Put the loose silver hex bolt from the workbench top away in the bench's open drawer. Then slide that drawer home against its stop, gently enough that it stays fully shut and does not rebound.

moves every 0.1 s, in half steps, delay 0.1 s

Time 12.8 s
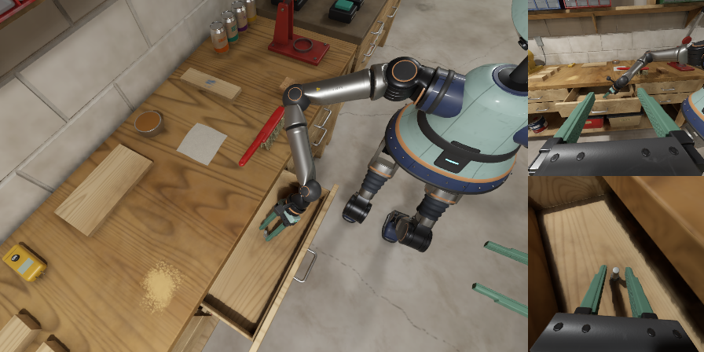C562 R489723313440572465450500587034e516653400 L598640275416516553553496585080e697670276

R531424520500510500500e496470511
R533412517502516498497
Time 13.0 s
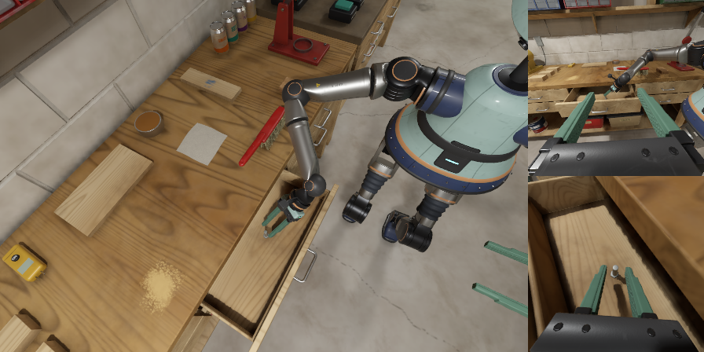C562 R492716315439571465451500587034e515651403 L598640275416516553553496585080e697670276

R536408506502520498500
R541412491502524500494
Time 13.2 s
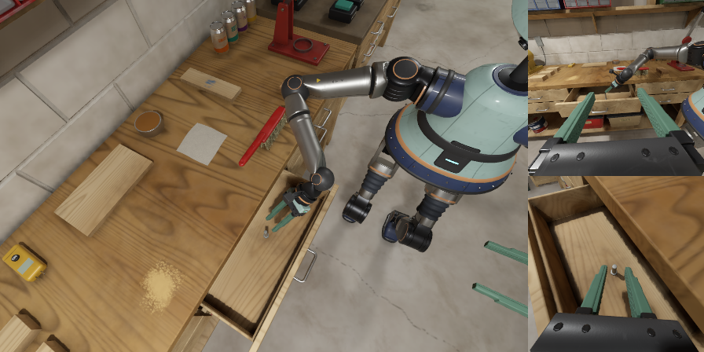C562 R495707317438572469456501590031e515648403 L598640275416516553553496585080e697670276

R544440458500528500500
R547470426500528498494
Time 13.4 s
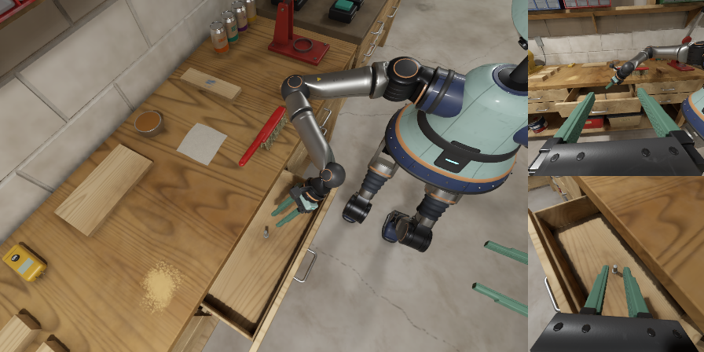C562 R501695315435572476466500594025e515646393 L598640275416516553553496585080e697670276

R548490410502528498500
R547496406502528500494e543498361
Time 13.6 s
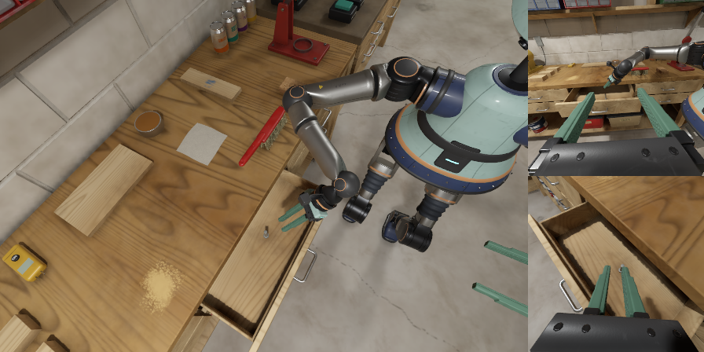C562 R505694309434572481473501596019e516646386 L598640275416516553553496585080e697670276

R545500408500528500500e554484373
R547500406500526500496e569486376
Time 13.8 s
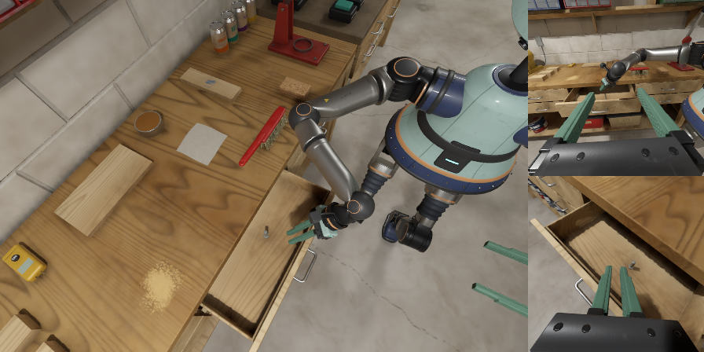C562 R511693296432573491486500599013e524645364 L598640275416516552553496585080e697670276

R545504408500526500500
R542516413500524498497
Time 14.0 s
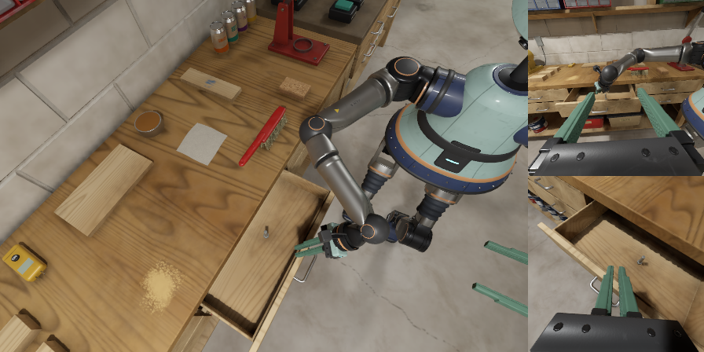C562 R515693289432573496494500600008e528645358 L598640275416516552553496585080e697670276

R525542439498516498500
R510568469498508500500
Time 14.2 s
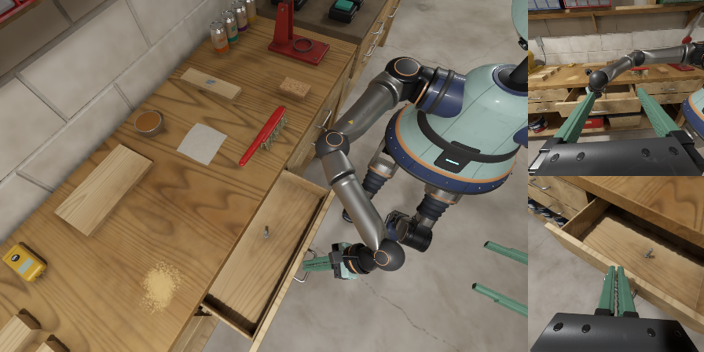C562 R521695278432573504505500600000e542647343 L598640275416516552553496585080e697670276

R496576491
R492568500
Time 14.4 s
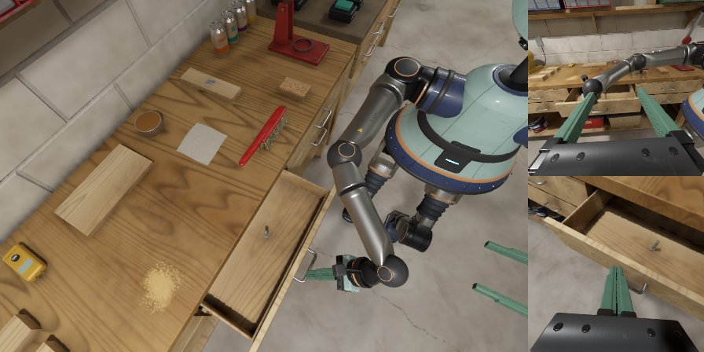C562 R521701276432573505508500600000e544649342 L598640275416516552553496585080e697670276

R493548504
R494530501500500500500
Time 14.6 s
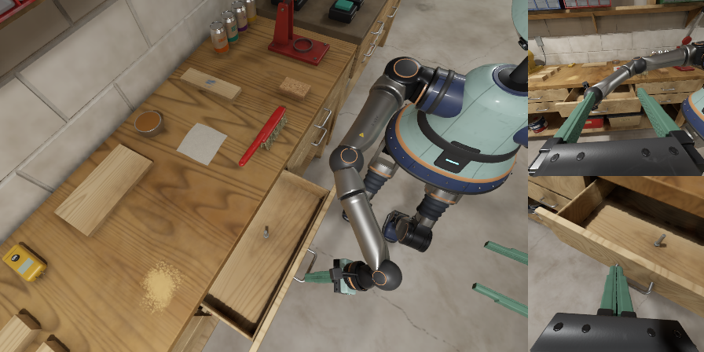C562 R520709276432573505508500600000e545653342 L598640275416516552553496585080e697670276

R496516501
hold
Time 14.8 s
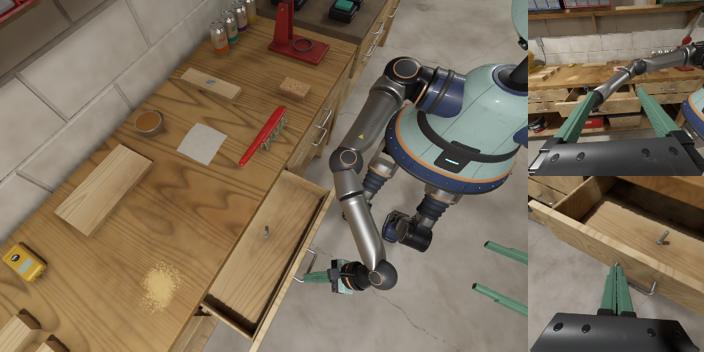C562 R520712276432573505508500600000e546654342 L598640275416516552553496585080e697670276

hold
hold
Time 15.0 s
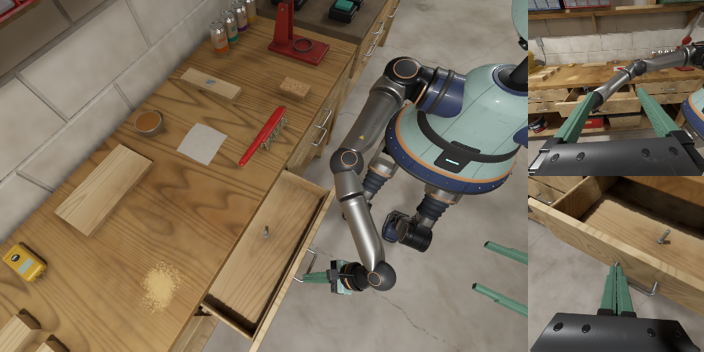C562 R520713276432573505508500600000e546655342 L598640275416516553553496585080e697670276

R493500506
R484502512
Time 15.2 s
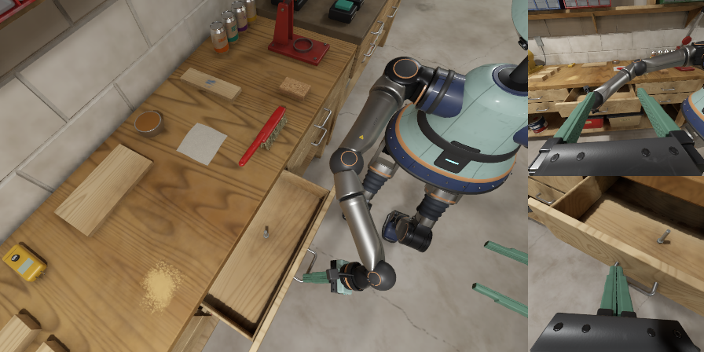C562 R520713276432573505508500600000e546655342 L598640275416516553553496585080e697670276

R478502513
R478502513
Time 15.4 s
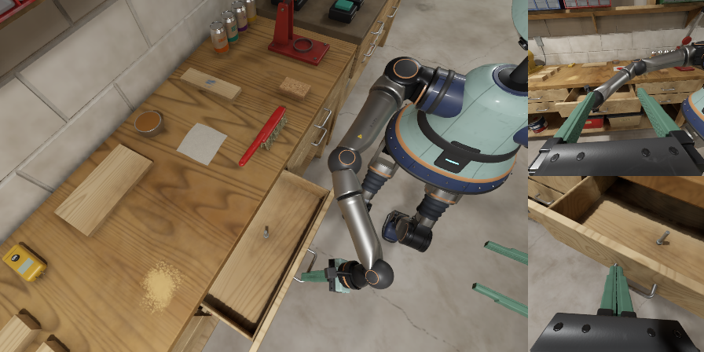C562 R518713277432573505508500600000e544655343 L598640275416516553553496585080e697670276

R475502516
R471502519500502502500
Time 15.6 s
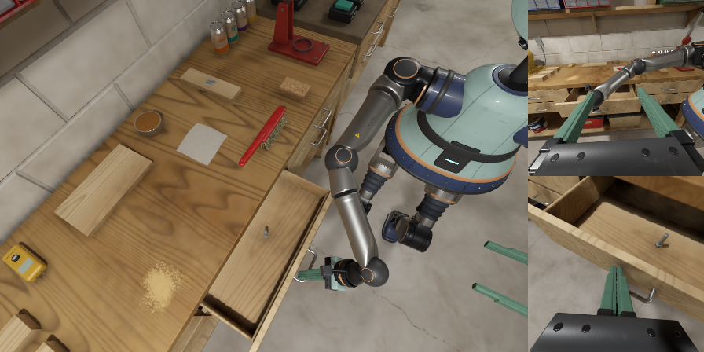C562 R515713279432573505508500600000e543655344 L598640275416516553553496585080e697670276

R455502526501506504500
R448502532
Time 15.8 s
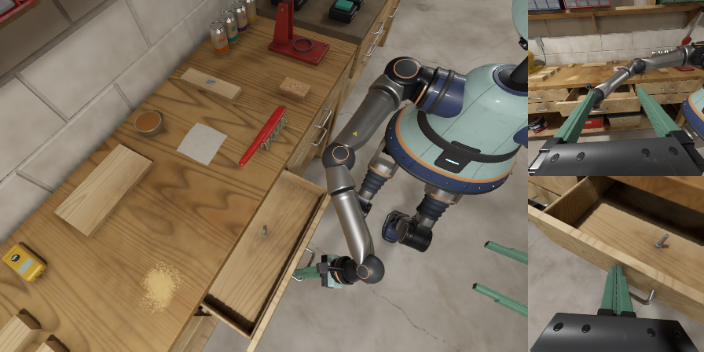C562 R513713280432573505508500600000e541655346 L598640275416516553553496585080e697670276

R438502536501506504500
R435502539501506504500
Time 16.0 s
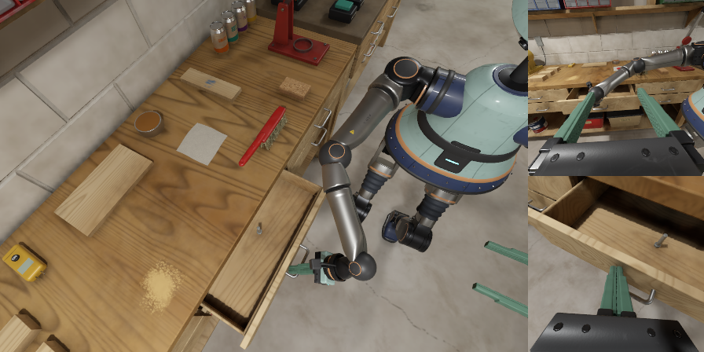C562 R508713283431572506510500600000e538654348 L598640275416516553553496585080e697670276

R435502539501506504500
R435502539501506504500
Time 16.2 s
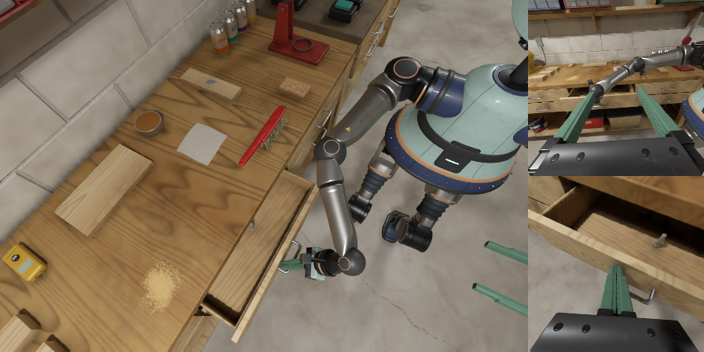C562 R502713286430571508512500599000e535654351 L598640275416516553553496585080e697670276

R435502539501506504500
R437502538501506504500
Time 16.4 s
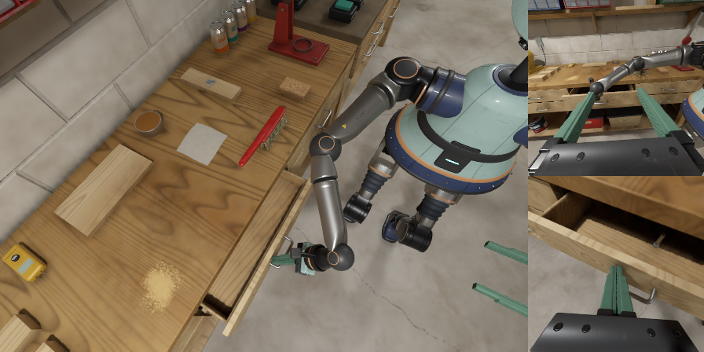C562 R495713290430571509513500599000e533654354 L598640275416516553553496585080e697670276

R442500535501506504500
R446500534501506504500
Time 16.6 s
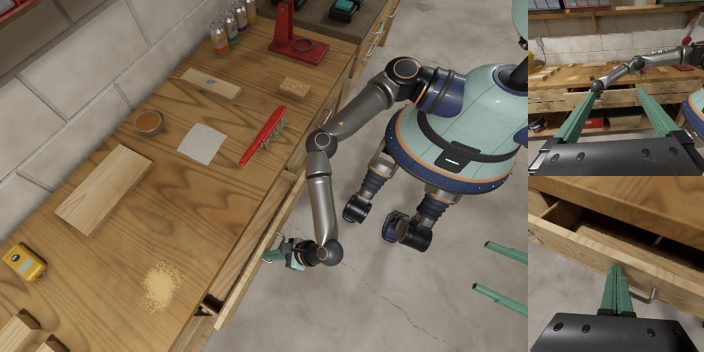C562 R489713294429570510515501599000e530654357 L598640275416516553553496585080e697670276

R452500531501506504500
R457500528
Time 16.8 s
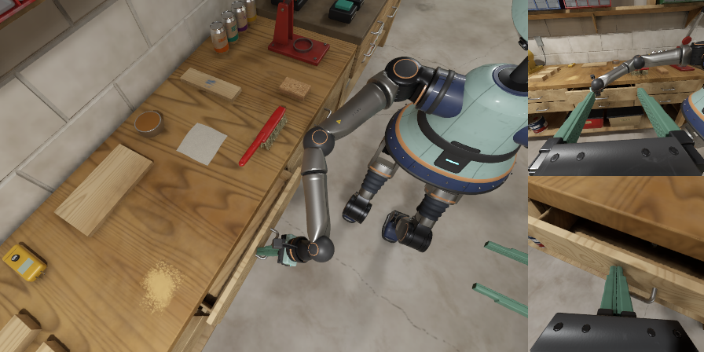C562 R483713297429569512517501599000e529654359 L598640275416516553553496585080e697670276

R464500524503504503500
R468500521
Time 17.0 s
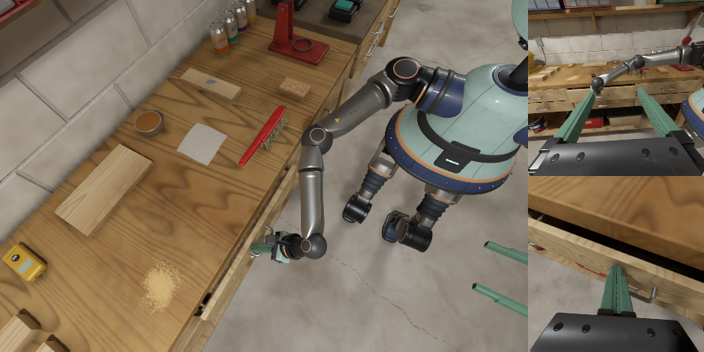C562 R479713299428569513518501598000e528654361 L598640275416516553553496585080e697670276

R477500515
R481500514500502502500
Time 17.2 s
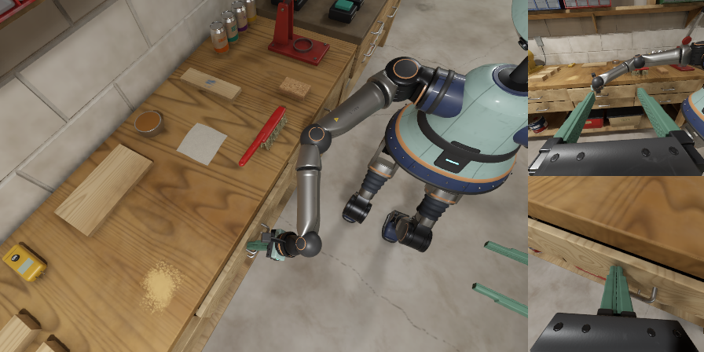C562 R476713301428568514519500598000e527654361 L598640275416516553553496585080e697670276

R484500512
R486500509
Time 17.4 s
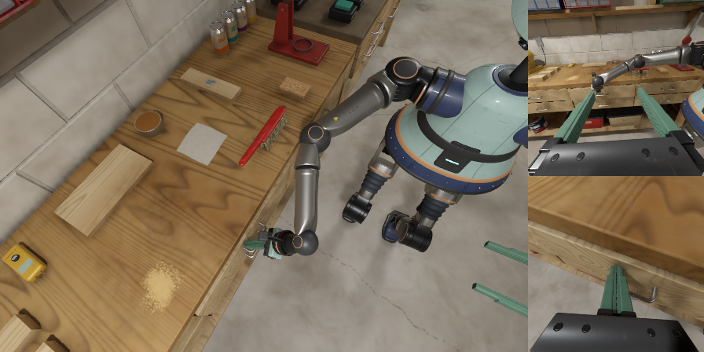C562 R474713302428568514519501598000e527654362 L598640275416516553553496585080e697670276

R488500509
R490500508500502502500
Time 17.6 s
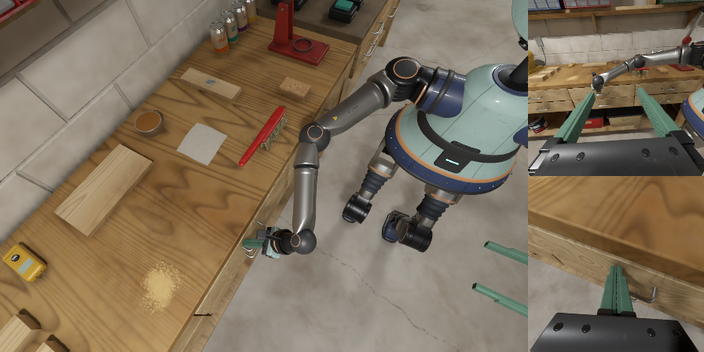C562 R473713302428567514519501598000e526654363 L598640275416516553553496585080e697670276

R490500508
R490500508
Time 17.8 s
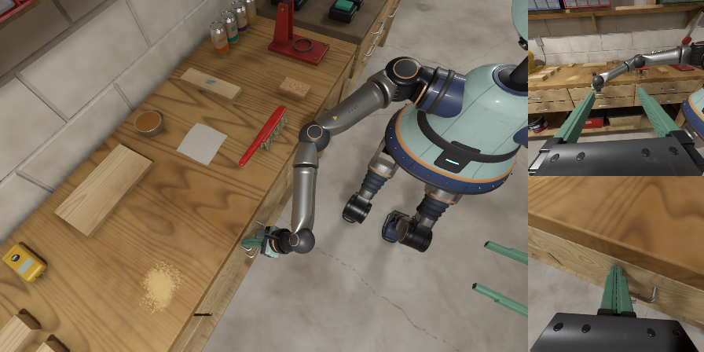C562 R472713303427567514520501598000e526654363 L598640275416516553553496585080e697670276

R492500508502502500500
hold
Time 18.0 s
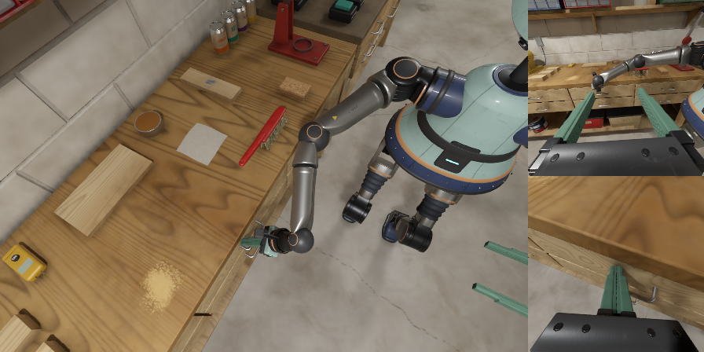C562 R471713303427567514520501598000e526654363 L598640275416516553553496585080e697670276

hold
R508498498
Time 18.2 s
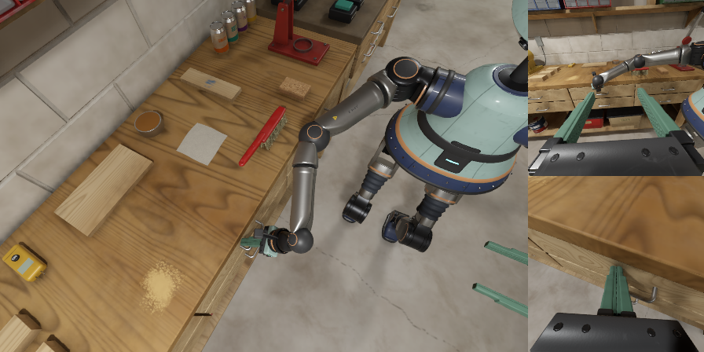C562 R472713303428568514520500598000e526654363 L598640275416516553553496585080e697670276

R522492489500502502509
R541486474
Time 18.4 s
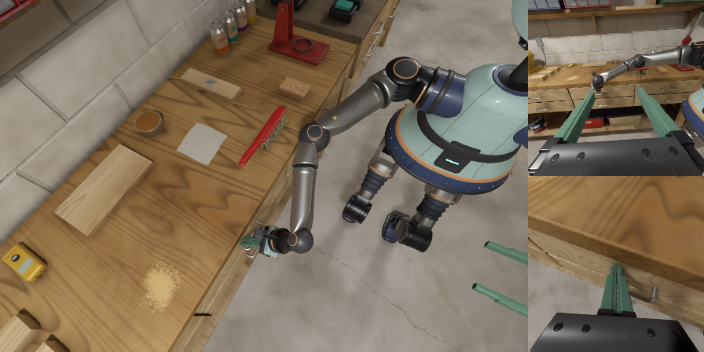C562 R472713303428567515521500598000e526654363 L598640275416516553553496585080e697670276

R552478468500500500540
R558464467500500500537
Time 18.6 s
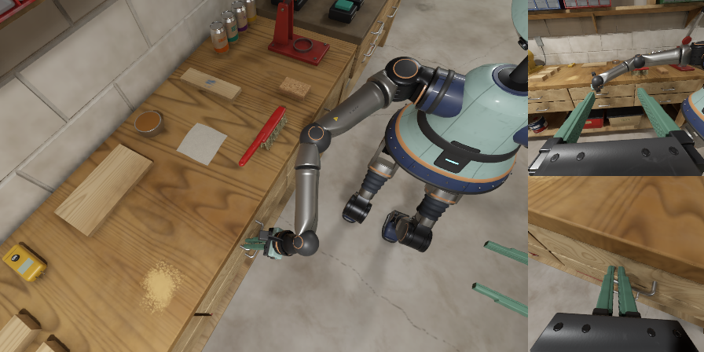C562 R476712301427567515521500598008e527653361 L598640275416516553553496585080e697670276

R560452466500500500540
R556452467500500500540
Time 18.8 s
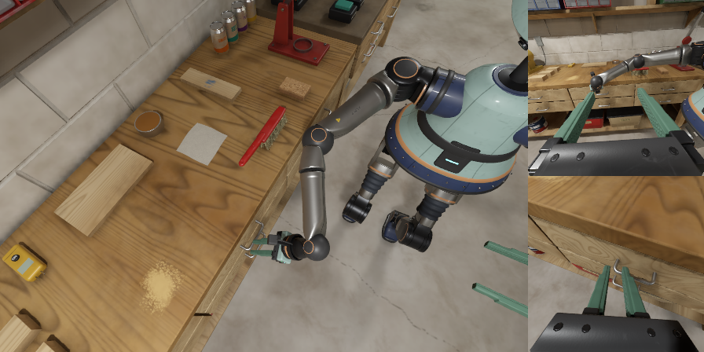C562 R482708298427567515521501598026e529652359 L598640275416516553553496585080e697670276

R545460474500500500540
R531472481502500500536
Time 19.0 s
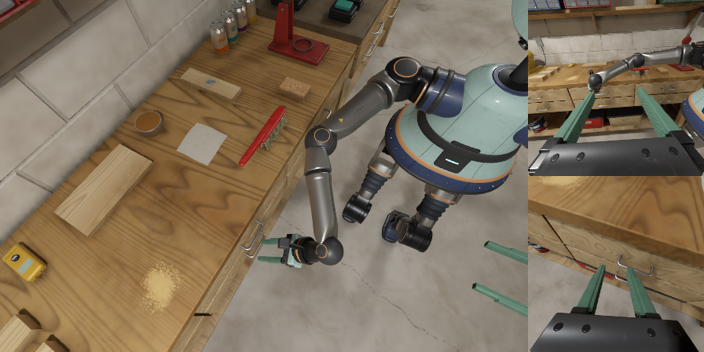C562 R489703294427567515520501598044e530650356 L598640275416516553553496585080e697670276

R520482487
R511492494
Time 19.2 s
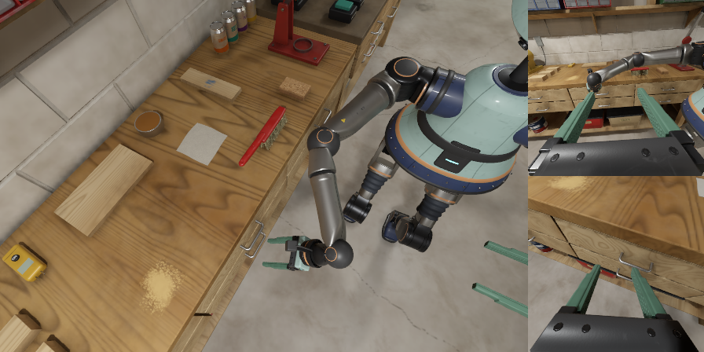C562 R492699292427567515520500598062e532649354 L598640275416516553553496585080e697670276

hold
hold
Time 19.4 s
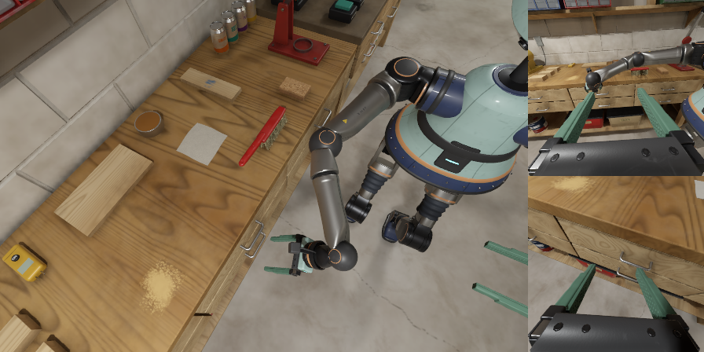C562 R494698291427567515520500598080e532648353 L598640275416516553553496585080e697670276

hold
hold
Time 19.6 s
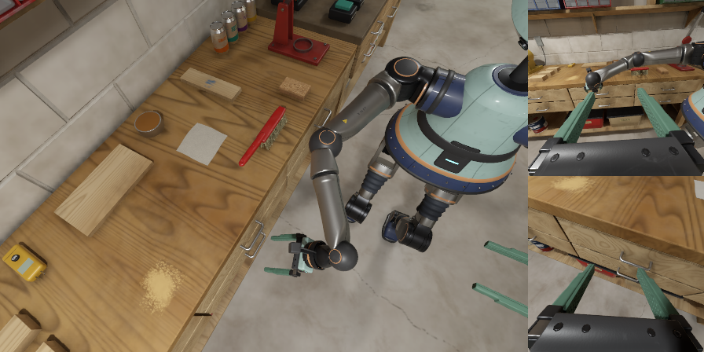C562 R494698291427567515520500598080e532648353 L598640275416516553553496585080e697670276

hold
hold
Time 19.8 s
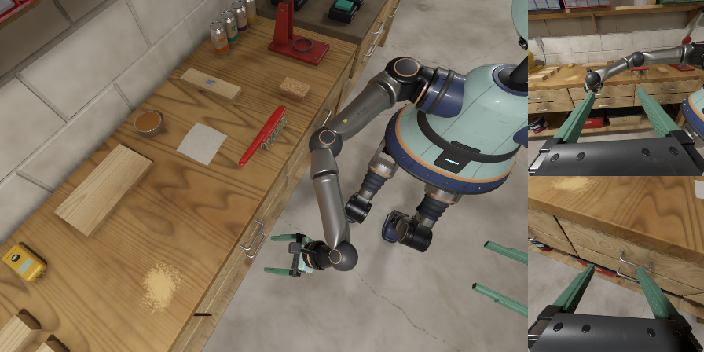C562 R494698291427567515520500598080e532648353 L598640275416516553553496585080e697670276

hold
hold
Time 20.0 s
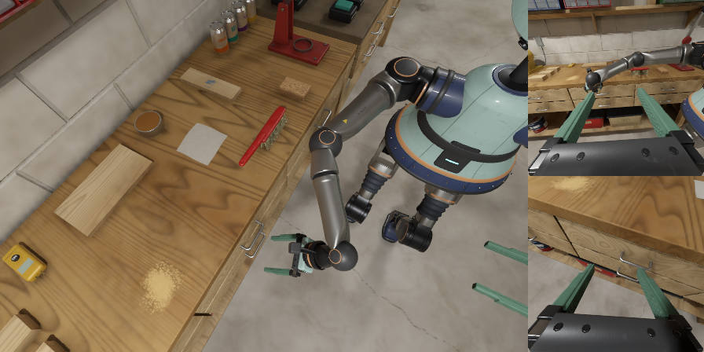C562 R494698291427567515520500598080e532648353 L598640275416516553553496585080e697670276

hold
hold
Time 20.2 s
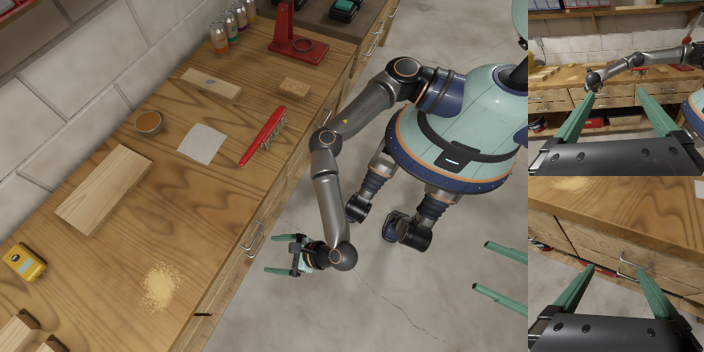C562 R494698291427567515520500598080e532648353 L598640275416516553553496585080e697670276

done
